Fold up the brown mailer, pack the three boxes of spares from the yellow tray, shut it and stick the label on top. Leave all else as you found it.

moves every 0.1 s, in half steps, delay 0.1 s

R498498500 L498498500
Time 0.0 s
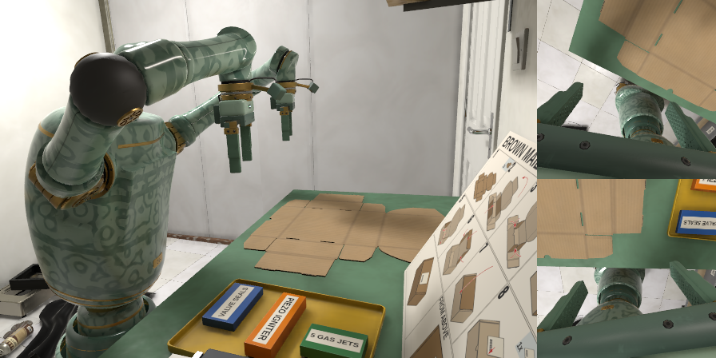C513 R483538439499600500489500401110e448497377 L512535534500600499488499401110e471501590

R498494500 L498494500
R496482500e494484501 L496482500e486470498
R496466501500500498500e489466505 L494466501500500498500e478448495
R494452501e485452506 L494450501e477438493
R494446499e483448510 L496444501e479438489
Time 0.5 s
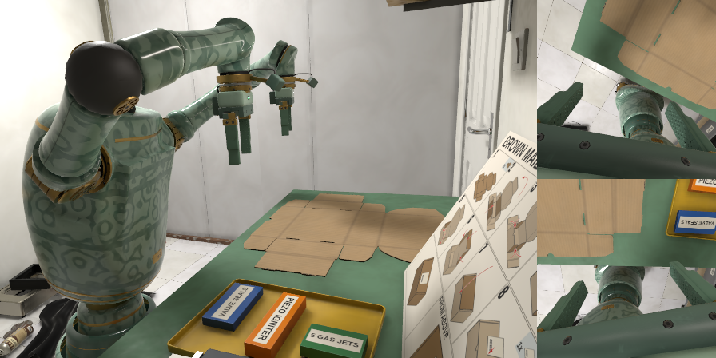C513 R483531439500600500489500401110e445491378 L511528534501600499488499401110e467492589

R500448500e485450510 L500448500e483442488
R500452500e487452510 L500452500e485448490
R498456500e487454508 L498456500e487452492
R498458500e489456507 L498458500e489454493
R500458500e489456507 L500458500e489454493
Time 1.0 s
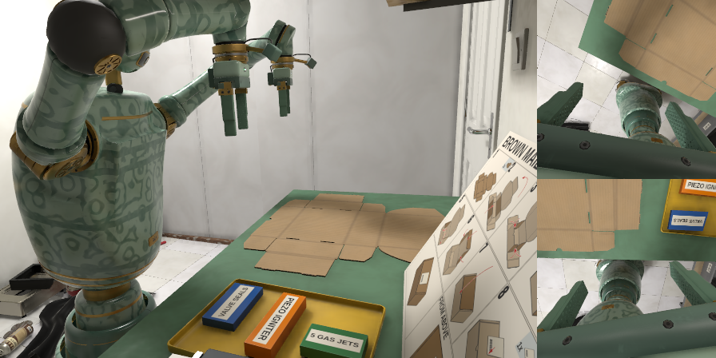C513 R483518439500600500489500401110e442478380 L511516534501600499488499401110e463478586

R500458500e489454509 L500460500e489454493
R500460500e489456509 L500460500e491456491
R500462500e491458507 L500462500500500500500e493458491
R502466500e493460507 L502468500e493460493
R502476500500500500500e495466505 L502478500e495466495
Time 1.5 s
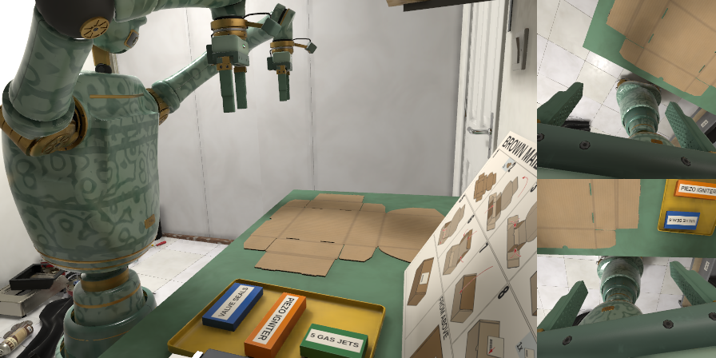C513 R483508439500600500489500401110e439466383 L511505534501600499488499401110e461466584

hold
R500498498 L500498500500500500500
hold
R500496500500500500500
L498496500
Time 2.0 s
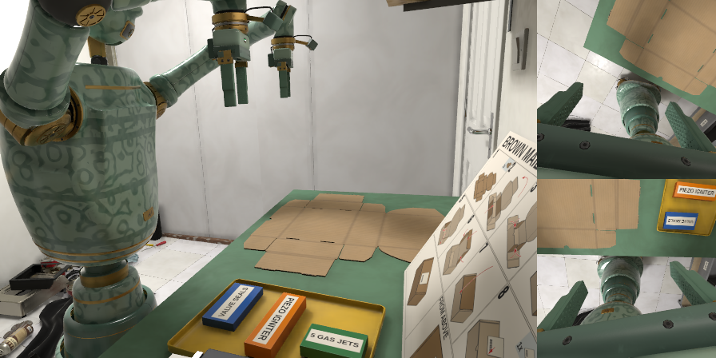C513 R484507439500600500489500401110e439464383 L512505534501600499488499401110e461464584

hold
R500500502
R501502506502500500500
R500506514504500500500e503498504
R499510522508502501500e505500505
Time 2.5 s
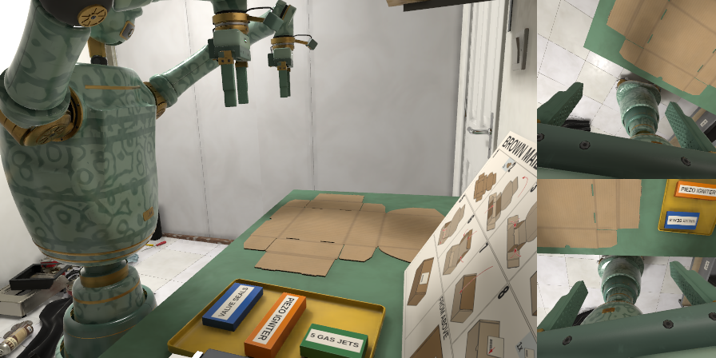C513 R484508440499600501489501401110e439464383 L512505534501600499488499401110e461464584

R500512532510504501500e507502507
R501516542514504502500e511504509
R499518552518504502500e513506510
R496520560520508504500e515510510
R495522570523510507500e517510512
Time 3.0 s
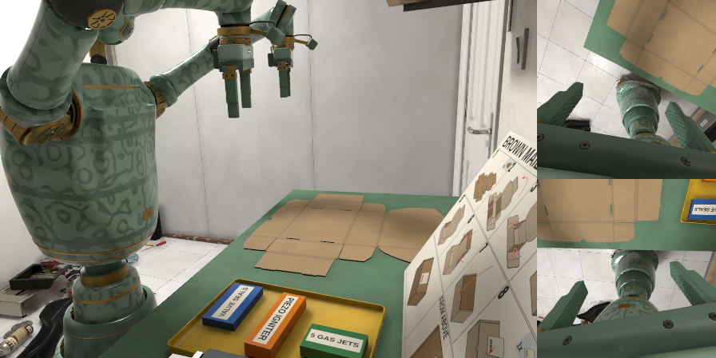C513 R484513452497599514484514402110e442466386 L512505534501600499488499401110e461464584

R494524580529512510500e518512514
R489522589533516512500e518512514
R486520597534522516500e520514517
R483512605538526521500e520512519
R480508610541532525500e522518519
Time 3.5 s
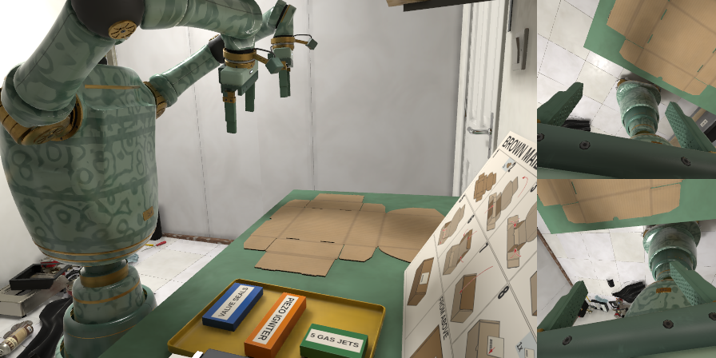C513 R481518477489590543464536414110e448468391 L512505534501600499488499401110e461464584

R482502613542536532500e522522517
R482496615543542540500e526526521
R486490613545546546500e525526523
R492486608544552552500e523526523
R503482603543556560500e525526529
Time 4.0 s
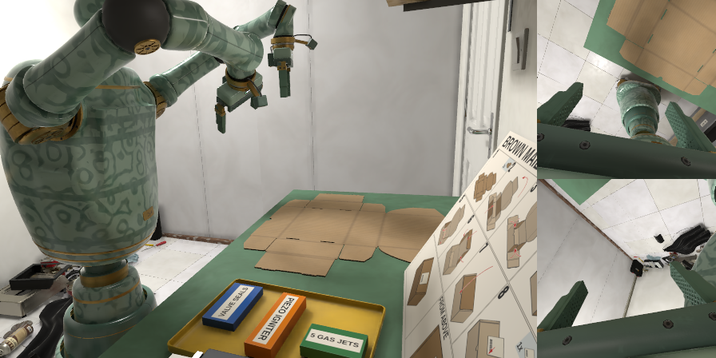C513 R477517506485562577421540453110e455474398 L512504534501600499488499401110e461464584

R514484595540560566500e525530529
R526490584537564571500e525534529 Le498498500
R535498571535566575500e523536527
R545508556532570579500
R553518541530572580500
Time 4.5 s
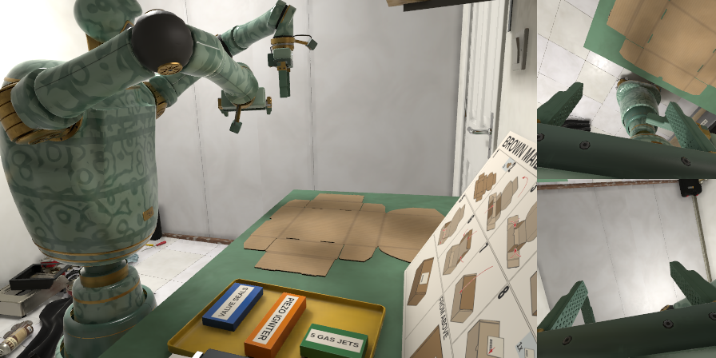C513 R485516527508530595402483513110e461481407 L512505534501600499488499401110e460464584

R559532528528574582500
R563542510528578582500
R564550492526580584500
R560556475524582584500
R551560462522582583500
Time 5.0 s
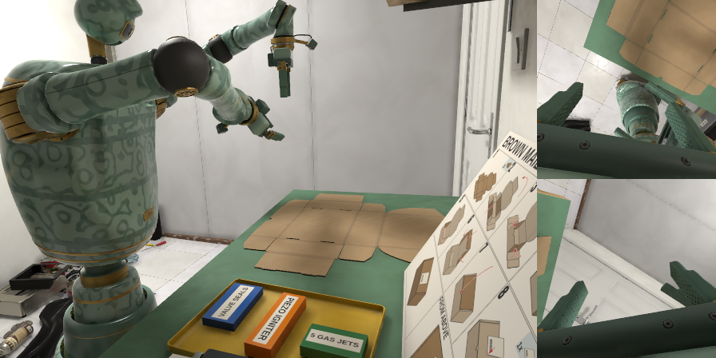C513 R501528528550532581469420551110e465491414 L512505534501600499488499401110e460464584

R534564452520582581500e508540517 L498498500
R519566446515578576500e506540513
R501566444511572572500e504534513
R485564444506566567500e503528508
R469558446500562563500e503526510
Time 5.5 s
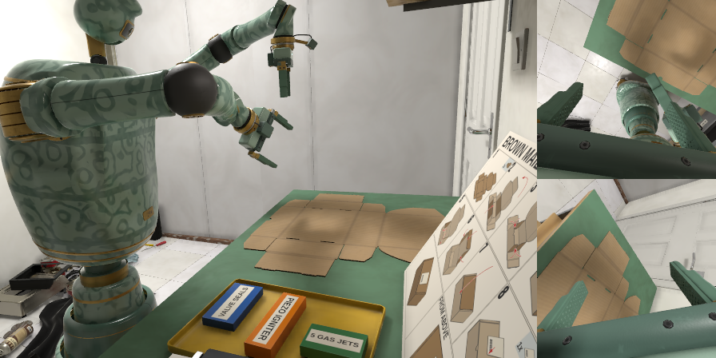C513 R505545515561565546557424531110e466500417 L512504534501600499488499401110e460464584

R456554448496556560500e503526510
R447546453493550556500e502524512
R445536457492542549500e501522508
R442528461490536545500e501520510
R442522463487532541500e499518506
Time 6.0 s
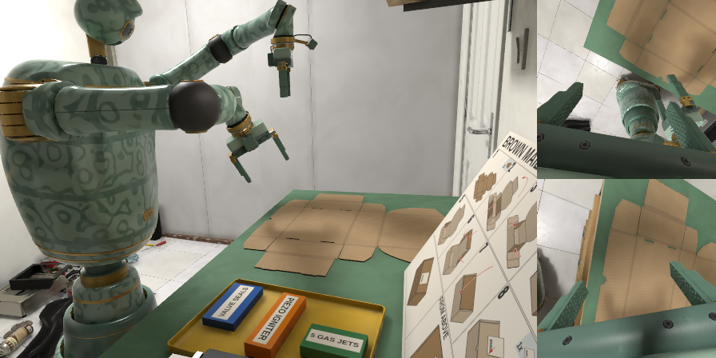C513 R492556502537591519592462501110e466506419 L512504534501600499488499401110e460464584

R443516469487526537500e499518508
R449508473488520531500e499516506
R455504476489516527500e501514506
R462502479489512523500e501510508
R468500482489510521500e499512506
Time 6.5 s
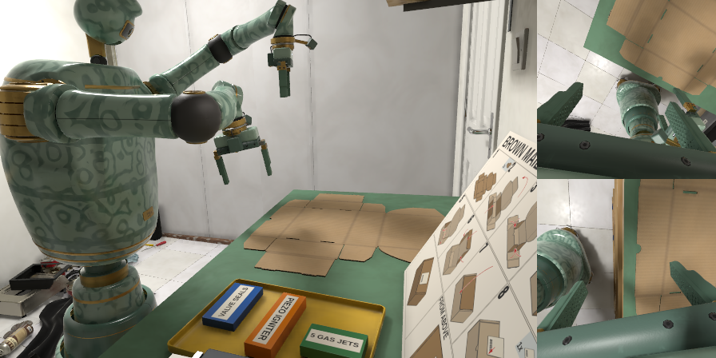C513 R479558495514599505598487487110e466511420 L512505534501600499488499401110e460464584

R471498486492508517500e500510504
R479498489495506511500e500506502
R485498492497504508500e500504502
R491498495497502506500e500502502
hold
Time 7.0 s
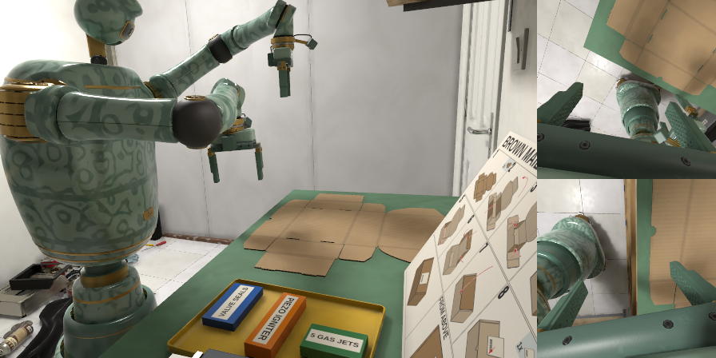C513 R474558493504600500598496483110e466512421 L512504534501600499488499401110e460464584

hold
L495534475490502503482
L492568451481502504463
L491584440477502503500
L492582438475502503474
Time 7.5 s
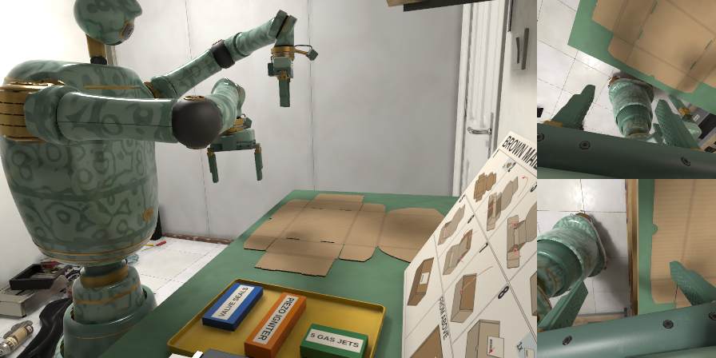C513 R474558493503600499598496483110e466512421 L511516526499599489487489401073e464471585

L492582438475504503500
L491582440475504503482
L489584440475502503500
L491584440475502503482
L490582438475502503500
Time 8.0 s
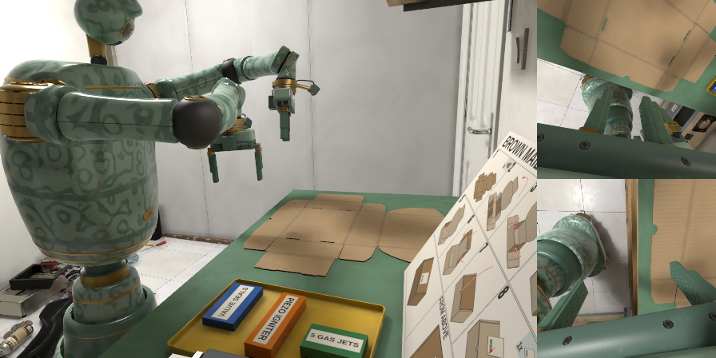C513 R474558493504600499598496483110e466512421 L509538510495595469486468406018e470486586

L492582438475502503482
L490584438475504503500
L491578442475502503500
L494548465484500502500
L498516488
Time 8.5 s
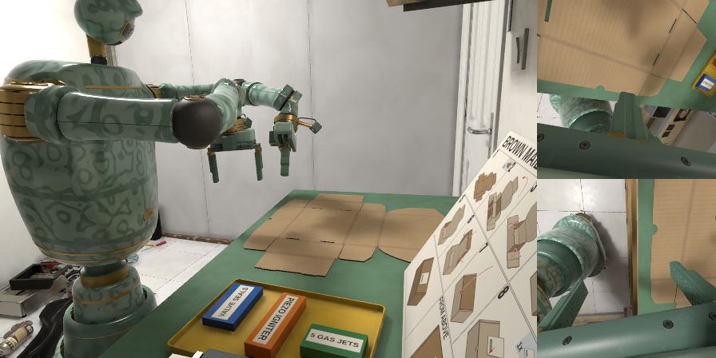C513 R475558493503600499598496483110e466512421 L508558496491587451485451414000e473502583

hold
hold
hold
B502502497
B506505493
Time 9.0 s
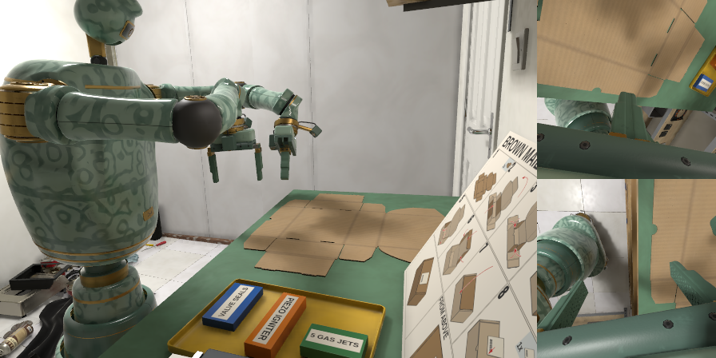C513 R475558492504600499598496482110e466512421 L508558496491587451485450415000e474503583

B510508488
B514510484
L500500500 B518513480
R500498500 B520515477
B522516475
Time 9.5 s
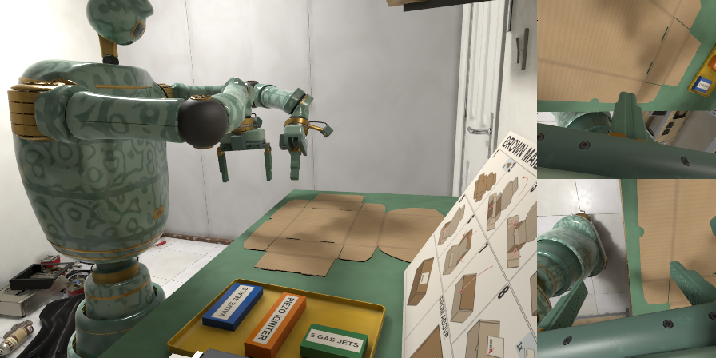C513 R483558491503600499597496476110e470512420 L517558492488587451480450416000e488503582

B523517474
B523517473
B522516474
B520515477
B518513480
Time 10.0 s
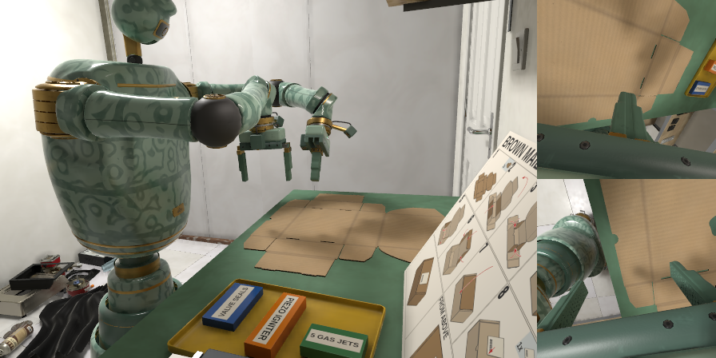C513 R496558488503600499594497467110e476512419 L529558486484587453472450418000e509503578

B515511483
B510508488
B506505493
hold
hold
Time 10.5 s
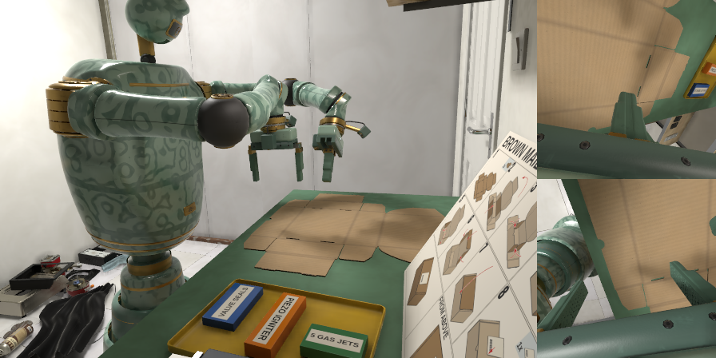C513 R501558487503600499593496464110e479512418 L534558483482587453469450419000e518503575

hold
R498538502 L504542500
R498578504 L510586499
R498596504 L508602499
R498590502500498498500e481578506 L504592499
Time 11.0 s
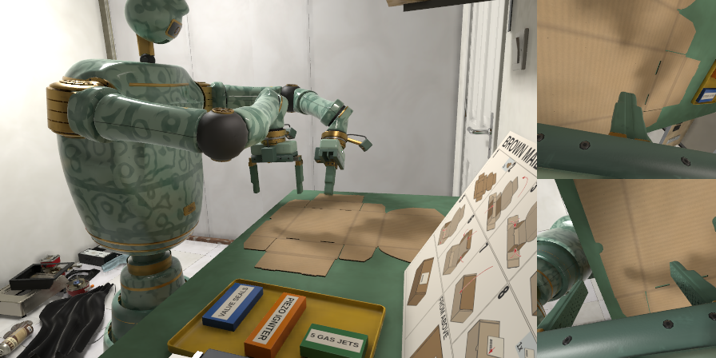C513 R501571487503600499593497463110e477522419 L536572483482587454469450419000e518511574

R498578500e479570505 L500574500
R500564500e481554506 L498556500
R502548498 L500540500
R502536498 L500526500
R502526498 L500514502
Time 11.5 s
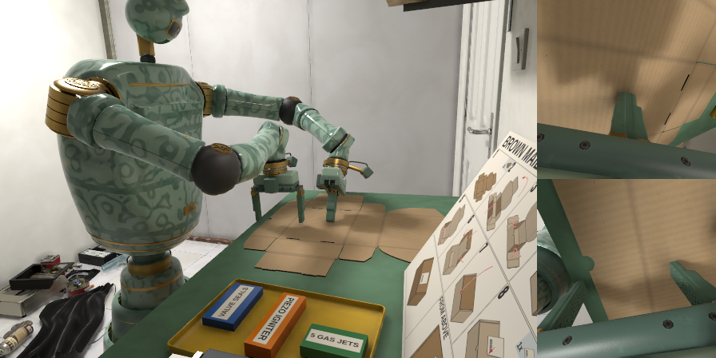C513 R501587487504600499593496464110e473535420 L536585483482586453469450419000e517518572

R502518500500500500500
R502516498
R502514498
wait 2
R511510495 L496516503
R519506494 L494518503
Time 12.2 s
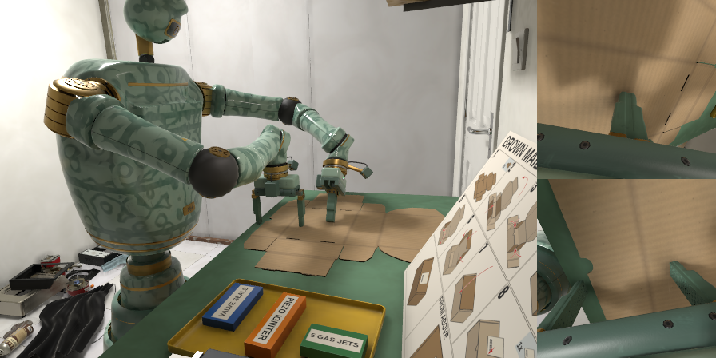C513 R501588487502600500593498465110e472536420 L536585483482586453468450420000e517519572

R523506493
R521504495
R515502496
R513500496
R513494496
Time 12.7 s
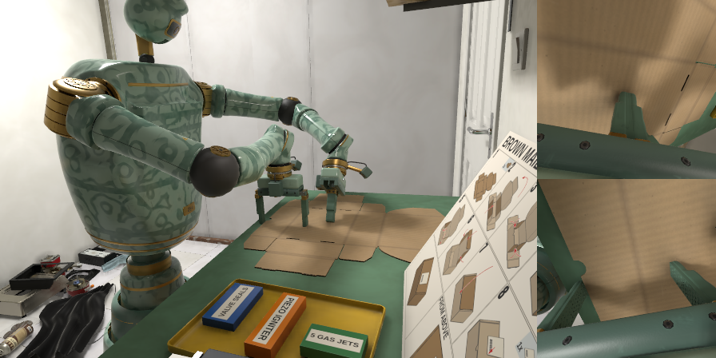C513 R503588487502600499594498465110e473536421 L536585483483586452468450420000e517519572

R513486496
R513480496
R513478494
R515476494
R517474494
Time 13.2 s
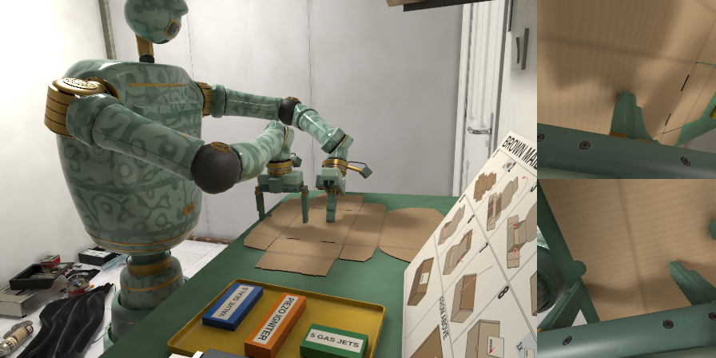C513 R503584487502600499594498465110e474533420 L536585483483586452468449420000e517519572

R519472494
R521472493
R519480494
hold
hold
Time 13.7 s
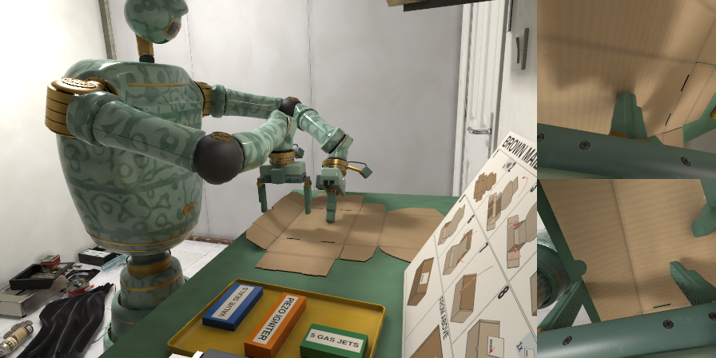C513 R505579486502600499594498465110e475529420 L536585483483586452468449420000e517519572

hold
R486516482
R464532469e477530461
R461540459499502494500e470538454
R475536457497500494500e471530460
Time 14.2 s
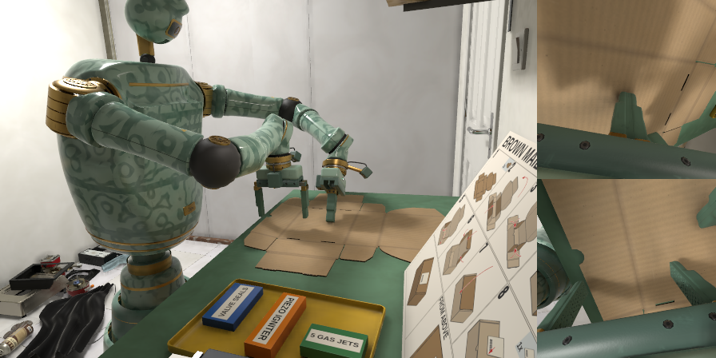C513 R501583482504600499593496464110e471534413 L536586483483586452468449420000e517519573

R496522469
R512502483498500498500 L494518503502500502500
R517482492
R515468494
R525456491
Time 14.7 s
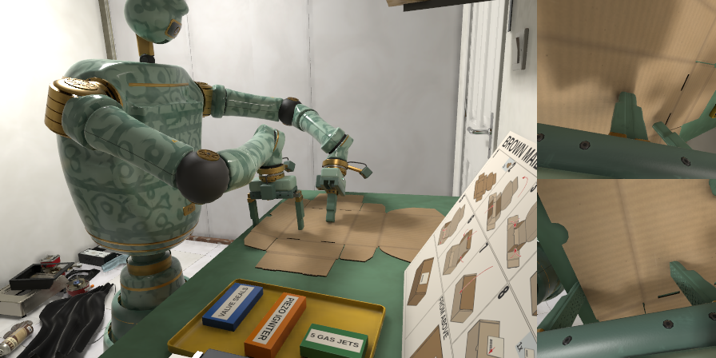C513 R500584476506600498593493465110e470533410 L536585483483586452469449420000e517519573

R536450486
R551452480
R559462479500502498495
R559476477
R553490480499502496479
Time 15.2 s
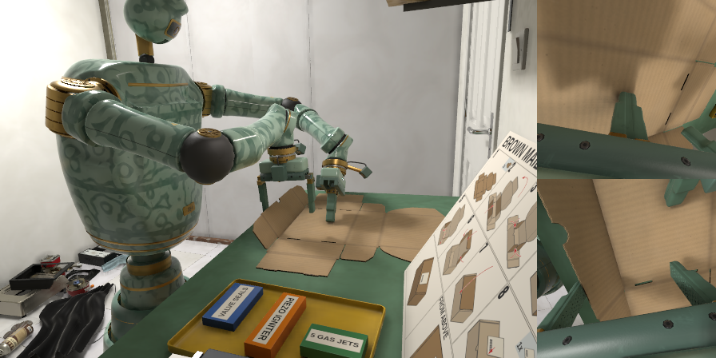C513 R510573473505600498593495465106e473525410 L536585483483586452469449420000e517519573

R542500483
R536510486498500498484e499516510
R530520488
R526526489498500498487
R521526493
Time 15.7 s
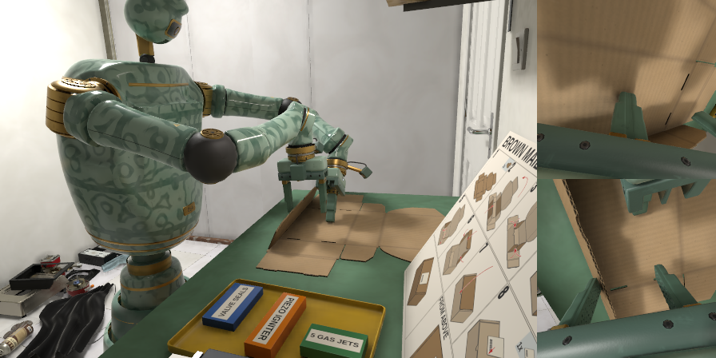C513 R519575469505600498593494465061e473528412 L536586483483586452469449420000e517519573

R511514495
R479484507502504498500
R447456518504508497500
R427444521509516495500
R423446517515524496493
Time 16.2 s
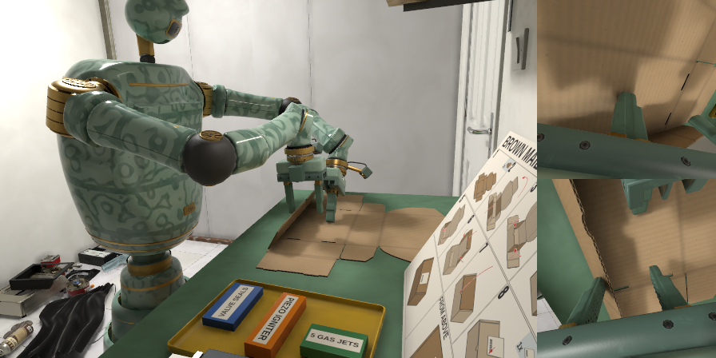C513 R513571471508600500592493461060e472524407 L536586483483586452469449420000e517519573

R424458509518530498500
R425472501520530499476
R425492487519530496500e459512442
R427514473518530498478e443532436
R430532465518530498500e430544435
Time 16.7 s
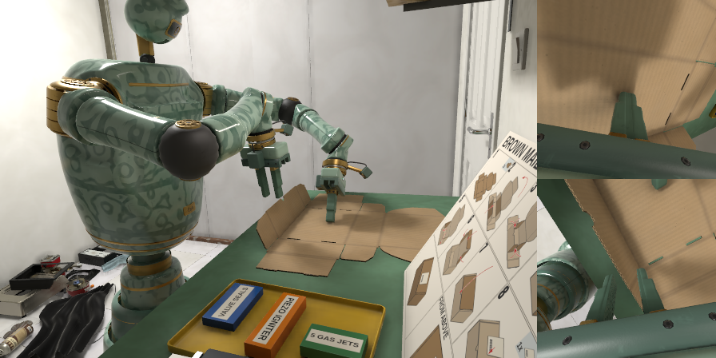C513 R493564470514598513578497437015e463524393 L536586483483586452469449420000e517519573

R436546462518528498495
R459566473512518500500
R486578484504508500500
R501572494500502500500
R504552497
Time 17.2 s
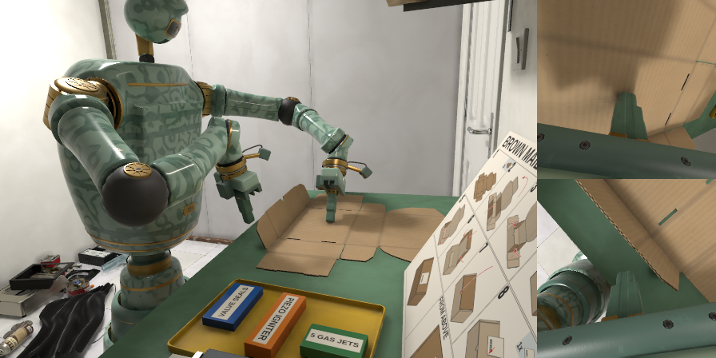C513 R483580463518596521566504425000e446539385 L536586483483586452469449420000e517519573

R504528499
hold
hold
R500500500
R502500498500498500510
R514498486497486496500
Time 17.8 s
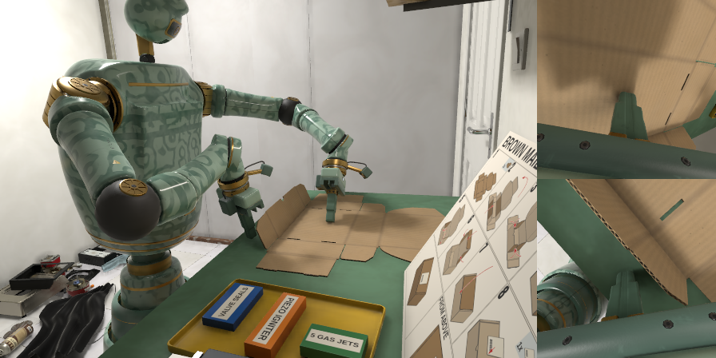C513 R483585463518596521566504425000e445541385 L536586483483586452469449420000e517519573

R526496473491474489519
R530496470490470487500
R530496468490470487500
R532496468490468487500e485500488
R530496470490468487511
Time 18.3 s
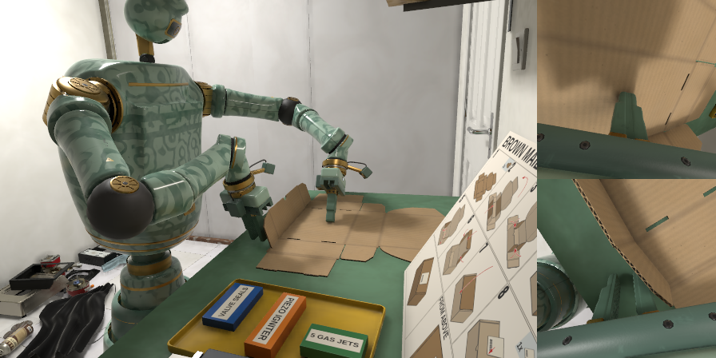C513 R490584456523595519582491443019e442539382 L536586483483586452469449420000e517519573

R524496483492474487500
R520496499491480489511
R517496506491482489500
R517496508491484489507
R520496519493490489500
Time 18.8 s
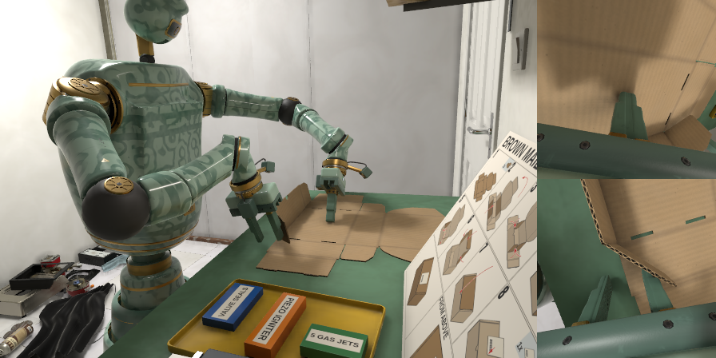C513 R496583454530594517590478463047e443539382 L536586483483586452469449420000e517519573

R527496530495496489510
R527498540497500492500
R525498543
R518500547500500500500
R514500546500500500492
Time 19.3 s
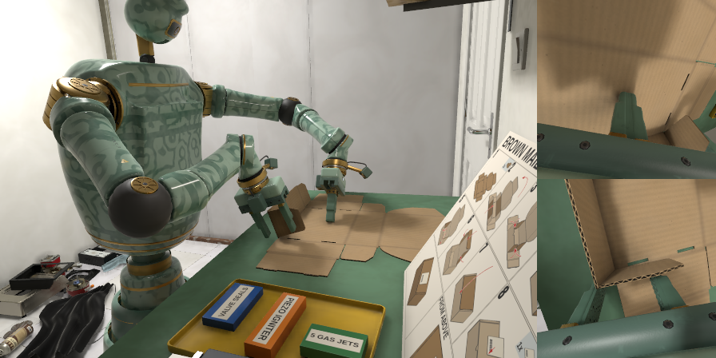C513 R502583462536592514589470466057e452541391 L536586483483586452469449420000e517519573

R511502544
R507502539502500500484
R504502533
R498502528500498500484
R495504522
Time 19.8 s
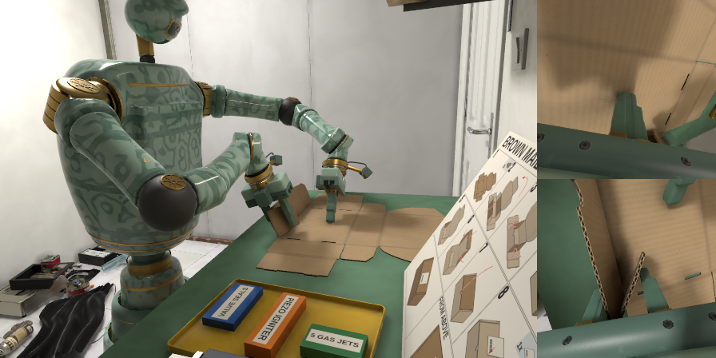C513 R504583473536592514589471466022e458543398 L536586483483586452469449420000e517519573

R496504516500500500500
hold
R500500504
R500500500
R500500500500500500490
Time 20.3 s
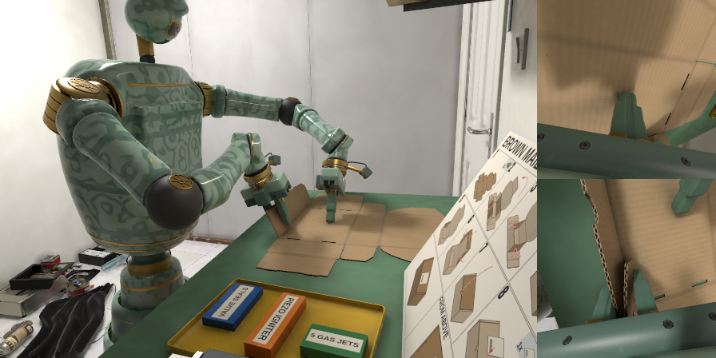C513 R503584475536592514589470467019e458543400 L536586483483586452469449420000e517519573

R500500500500500500490
hold
hold
R495478495502504502525
R487438488503512504500
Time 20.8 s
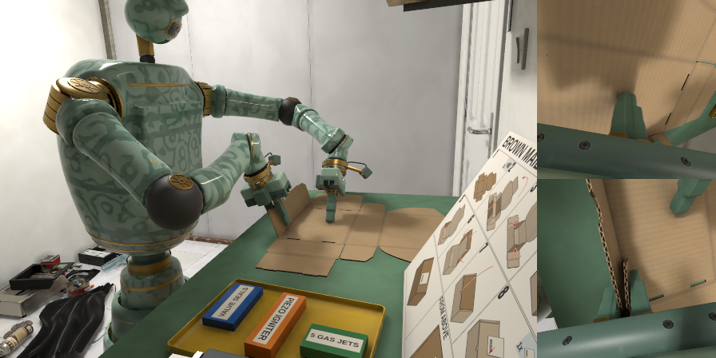C513 R503582475536592514589470465036e459542400 L536586483483586452469449420000e517519573

R484418482505520507509
R486428484505530509500
R494446483505536509506
R504458480507538509500
R518472472507538509505
